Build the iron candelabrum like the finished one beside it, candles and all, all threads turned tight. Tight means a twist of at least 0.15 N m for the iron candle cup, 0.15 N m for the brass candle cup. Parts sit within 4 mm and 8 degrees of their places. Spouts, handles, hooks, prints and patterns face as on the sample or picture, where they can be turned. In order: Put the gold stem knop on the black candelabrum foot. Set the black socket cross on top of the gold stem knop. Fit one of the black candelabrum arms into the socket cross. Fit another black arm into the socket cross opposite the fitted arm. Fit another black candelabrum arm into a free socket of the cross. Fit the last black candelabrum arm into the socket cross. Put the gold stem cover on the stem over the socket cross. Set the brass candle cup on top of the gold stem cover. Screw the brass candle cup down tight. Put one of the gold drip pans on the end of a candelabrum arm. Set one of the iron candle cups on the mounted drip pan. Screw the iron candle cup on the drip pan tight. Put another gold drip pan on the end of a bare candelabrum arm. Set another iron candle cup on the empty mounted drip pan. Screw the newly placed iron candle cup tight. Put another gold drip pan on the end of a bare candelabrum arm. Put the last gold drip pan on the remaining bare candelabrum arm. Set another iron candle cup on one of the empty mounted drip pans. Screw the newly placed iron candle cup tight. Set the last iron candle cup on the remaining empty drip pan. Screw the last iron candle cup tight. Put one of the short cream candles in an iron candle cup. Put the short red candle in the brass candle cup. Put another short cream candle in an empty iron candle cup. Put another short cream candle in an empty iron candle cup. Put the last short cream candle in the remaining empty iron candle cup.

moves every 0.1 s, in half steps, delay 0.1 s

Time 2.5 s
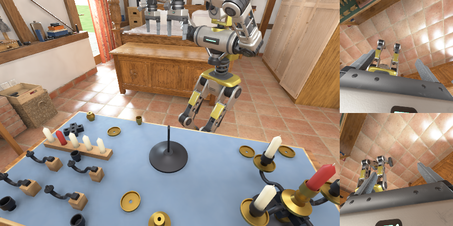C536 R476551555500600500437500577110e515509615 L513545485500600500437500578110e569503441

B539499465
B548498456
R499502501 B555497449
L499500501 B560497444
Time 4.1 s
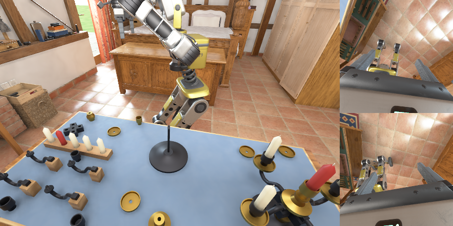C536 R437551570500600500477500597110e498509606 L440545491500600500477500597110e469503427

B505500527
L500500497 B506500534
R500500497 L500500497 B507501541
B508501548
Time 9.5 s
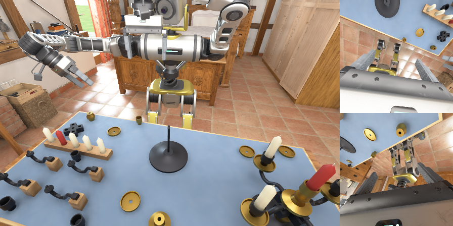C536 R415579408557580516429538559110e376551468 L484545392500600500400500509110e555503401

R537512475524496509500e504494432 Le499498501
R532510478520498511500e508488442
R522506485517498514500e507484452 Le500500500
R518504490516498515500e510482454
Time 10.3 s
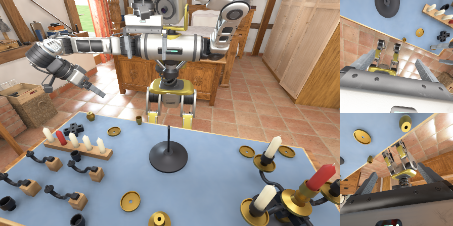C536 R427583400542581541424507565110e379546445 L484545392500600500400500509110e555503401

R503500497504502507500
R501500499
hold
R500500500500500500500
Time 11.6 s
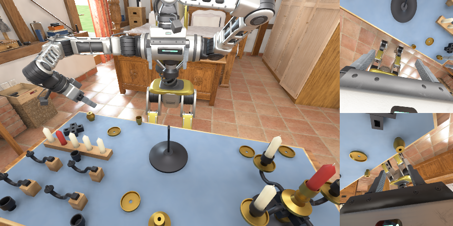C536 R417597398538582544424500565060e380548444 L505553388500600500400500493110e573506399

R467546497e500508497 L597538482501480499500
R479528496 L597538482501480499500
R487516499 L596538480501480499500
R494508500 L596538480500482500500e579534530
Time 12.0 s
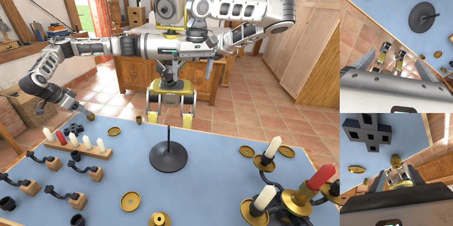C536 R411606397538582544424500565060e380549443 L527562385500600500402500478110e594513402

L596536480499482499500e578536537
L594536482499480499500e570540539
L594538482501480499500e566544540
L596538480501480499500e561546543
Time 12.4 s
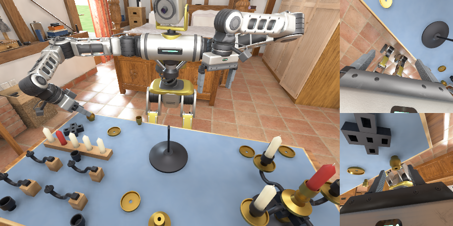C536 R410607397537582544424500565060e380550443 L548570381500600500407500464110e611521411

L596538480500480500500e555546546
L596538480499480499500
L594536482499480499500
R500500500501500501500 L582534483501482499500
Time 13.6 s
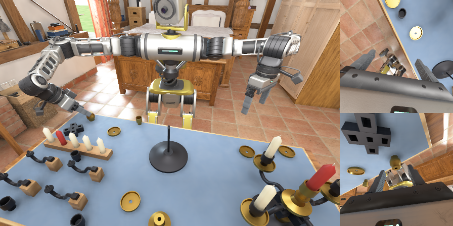C536 R410607397537582544424500565060e380550443 L584584375500600500419500441110e630540429

R510538512
R512540514
R509532511499502499500
R506520505
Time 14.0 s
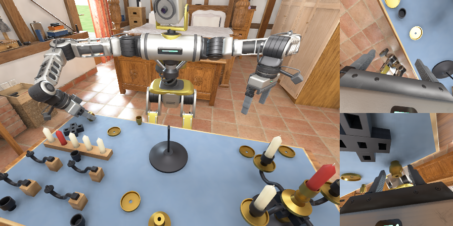C536 R413615400537582544424499565060e380552444 L584584375500600500419500441110e630540429

R503508503
hold
R500500500
R500500500500500500460
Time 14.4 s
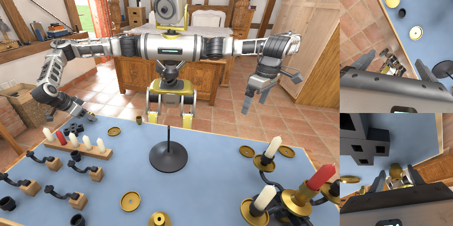C536 R413617400538582543425500566060e379552445 L584584375500600500419500441110e630540429

R500500500500500500460
R500500500500500500460
R500500500500500500490
R500500500500500500490
R500500500500500500490
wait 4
R507482496
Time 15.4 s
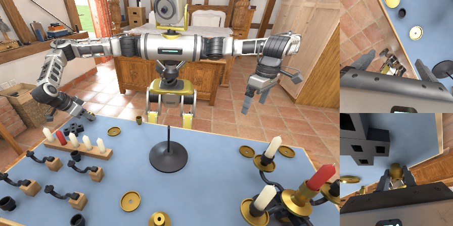C536 R413617400538582543425500566035e379552445 L584584375500600500419500441110e630540429

R515466490500502500500
R539456473500508500500
R562454457500514500500
R576456448500516500500e517484453
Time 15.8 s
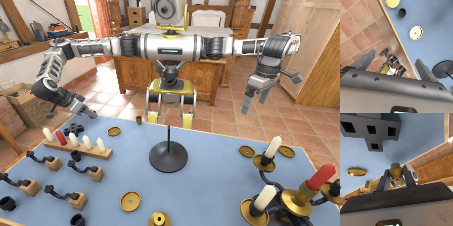C536 R420610396539582541427500569035e380551443 L584584375500600500419500441110e630540429

R580458447500518500500e521478448
R582460445500518500500
R582462445499518499500
R580460444499520499500
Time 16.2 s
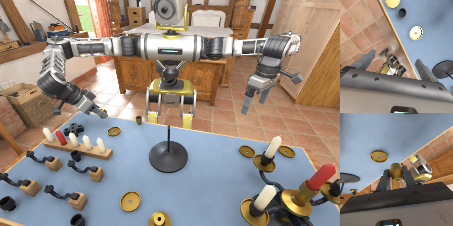C536 R438601385544582536437500578035e385547432 L584584375500600500419500441110e630540429

R582460445500520500500
R582460445500518500500
R583460444499518499500
R582462445499518499500e547478448
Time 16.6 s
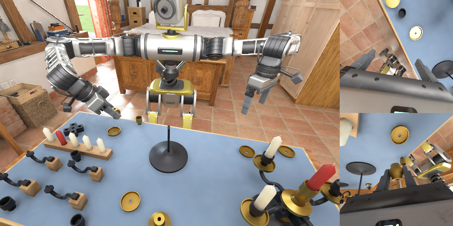C536 R457592373549582529449500586035e392544421 L584584375500600500419500441110e630540429

R582462445500518500500e550472453
R580460444500518500500
R580460444499518499500
R580460444499518499500
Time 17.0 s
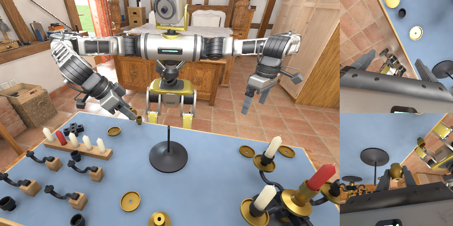C536 R473585362552582524460499592035e404539410 L584584375500600500419500441110e630540429

R578462447500518500500
R571466454500516500500
R558472461499514499500e552482477
R539480473499510499500e538482486
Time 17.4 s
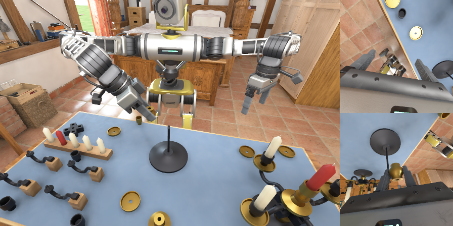C536 R492576350555582516473499596035e419536401 L584584375500600500419500441110e630540429

R521488484e522490494
R508494494500502500500e508498497 L500500500
R501498499
hold
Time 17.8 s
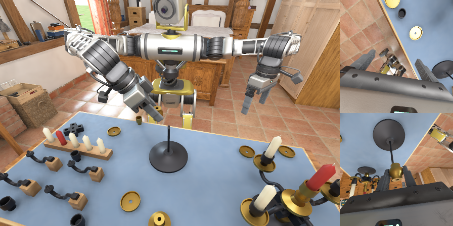C536 R497573347556582513477500597035e425534399 L584584375500600500419500441110e630540429

hold
hold
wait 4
R513502498
R525508496
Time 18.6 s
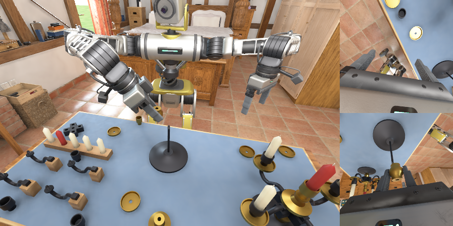C536 R497574347556582514477500597035e425534399 L584585375500600500419500441110e630540429

R534510496499500501500
R535510495
R527508495
R517506497
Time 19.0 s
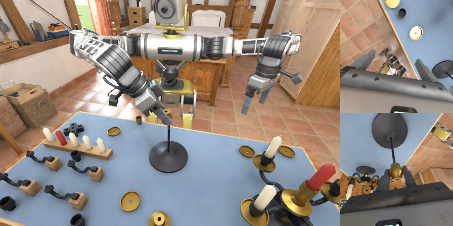C536 R504576346555582513477500597035e430535397 L584585375500600500419500441110e630540429

R508508500
R501512501
R499514501
R500512500
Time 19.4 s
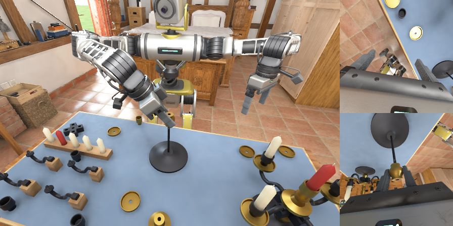C536 R506579346555582513477500597035e431536396 L584585375500600500419500441110e630540429

R500510500
R500508500
hold
R500502500
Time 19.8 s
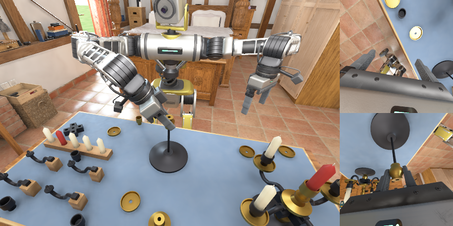C536 R506581346555582513477500597035e431538396 L584585375500600500419500441110e630540429

R500500500
hold
R500500500
R500516500
R500538500
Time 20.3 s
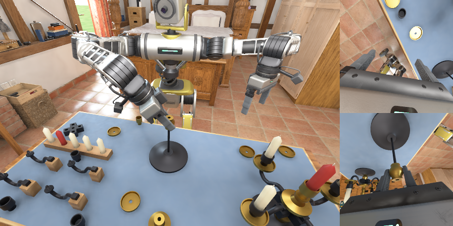C536 R506581346555582513477500597035e431538396 L584585375500600500419500441110e630540429

R500554500e496522499
R499562499e499522499
R499566501
R500566500
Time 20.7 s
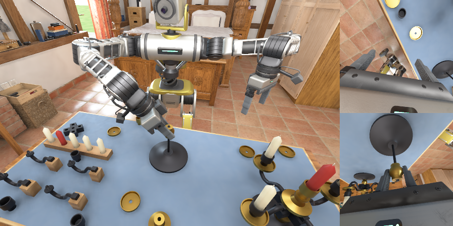C536 R506593346556582513477500597035e430542395 L584585375500600500419500441110e630540429

R500564500
R500560500
R500544500
R500526500
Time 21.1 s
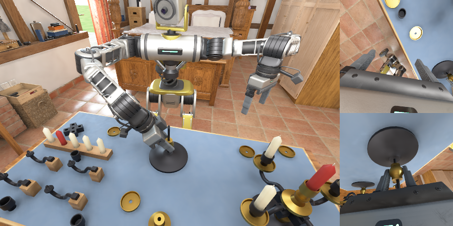C536 R506607346556582513477500597035e431550395 L584584375500600500419500441110e630540429

R499510499
hold
R499500501
hold
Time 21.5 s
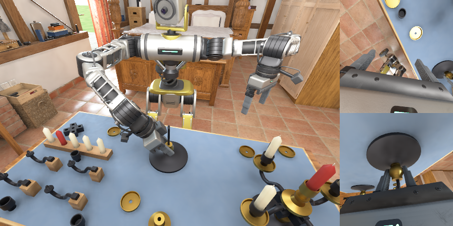C536 R506611346556582513477500597035e431553395 L584584375500600500419500441110e630540429

hold
R500502500500500500513
hold
hold
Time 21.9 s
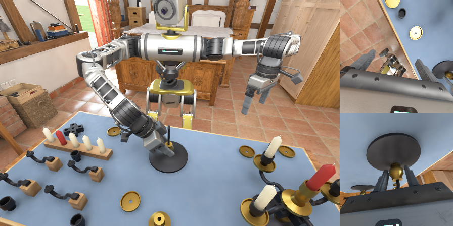C536 R506611346556582513477500597043e431553395 L584585375500600500419500441110e630540429

hold
R500496500
R500478500
R500456500
R499430501500498500500e499456501
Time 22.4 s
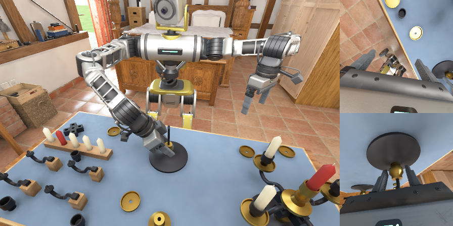C536 R506609346556582513477500597048e431552395 L584585375500600500419500441110e630540429

R497410503500496503500
R492398503500492503500
R486398506499486504500
R476398511497478509500
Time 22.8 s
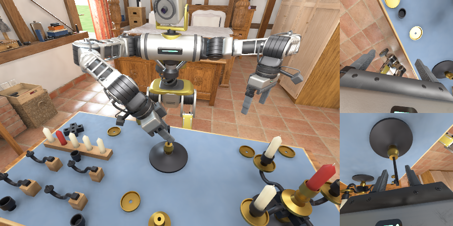C536 R505593347554583514475500597048e431542395 L584584375500600500419500441110e630540429

R467402518496468510500
R447420524493450516500e523450508
R429446529488434522500
R417480532482424522500
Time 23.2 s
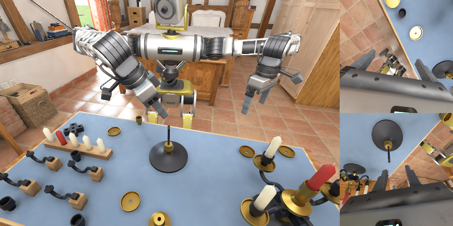C536 R496570350542588523450501586048e434531397 L584585375500600500419500441110e630540429

R412512532481418520500
R409534530479416516500
R410546528479416511540e433504525
R412550530483414506540e429510529
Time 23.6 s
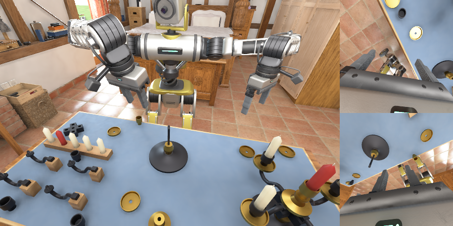C536 R477570357513596525409501542048e428528400 L584585375500600500419500441110e630540429

R413550531489412503533e432514532
R412552532496412502500
R413550534501412501500
R413548534504412501500
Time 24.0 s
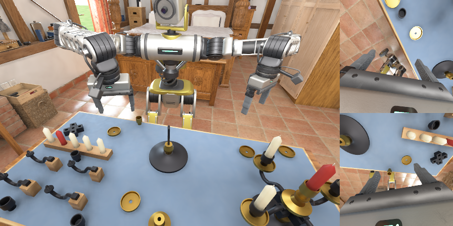C536 R457581363495598518403500476092e412531407 L584585375500600500419500441110e630540429

R413548531507412504500e449522537
R413548531509412508500e454514540
R413548531510414512500
R412548530509414517500
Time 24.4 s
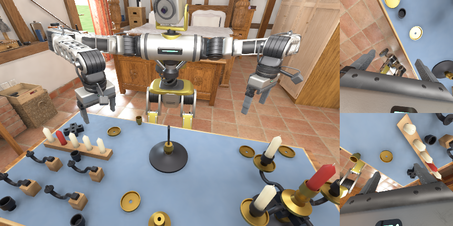C536 R438592370481597514439499421092e399536415 L584585375500600500419500441110e630540429

R412548527508414518500
R416546525503416520500
R420542524501420523500e454514572
R433536519498432520500
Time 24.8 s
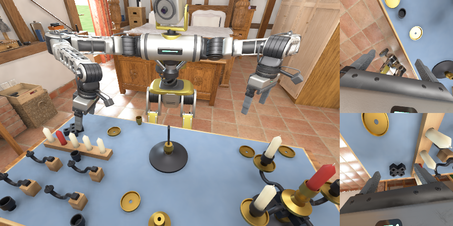C536 R418603375462593499501499400092e389542427 L584585375500600500419500441110e630540429

R448526511496446516500
R466518507498464511500
R482510505499480507500
R493504502500492503500
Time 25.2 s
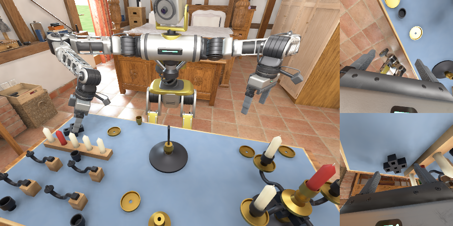C536 R406609378456587479542499409092e381545440 L584584375500600500419500441110e630540429

hold
R500500500
hold
hold
R494512497
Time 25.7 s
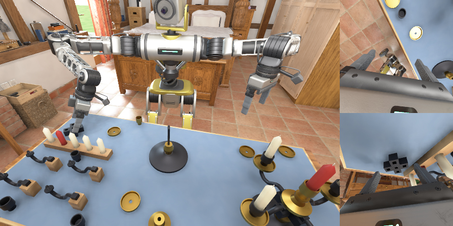C536 R405610378455587477545500411092e381546441 L584585375500600500419500441110e630540429

R489522498
R486528495
R486530495
R490524496
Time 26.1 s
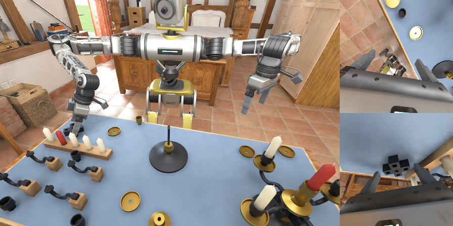C536 R403615377455587478545500411092e381547441 L584584375500600500419500441110e630540429

R494514497
hold
R499500499
R499500499500500500460
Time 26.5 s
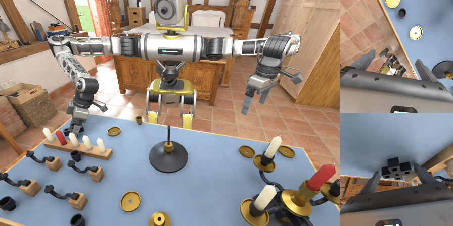C536 R401618377455587478545500411092e381548441 L584585375500600500419500441110e630540429

R500500500500500500460
R500500500500500500460
R500500500500500500490
R500500500500500500490
R500500500500500500490
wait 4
R507482498500498500500
